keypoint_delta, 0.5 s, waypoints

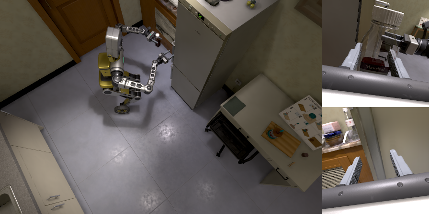R 82 1550 1175, 80 0 60, 60 0 -80, 60. L -44 1532 1327, 82 1 -58, -58 0 -82, 55. Base. Camera 1679, -1 94 35, 100 1 0

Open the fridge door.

R537499526 L500500500506499508494499492 B500500500
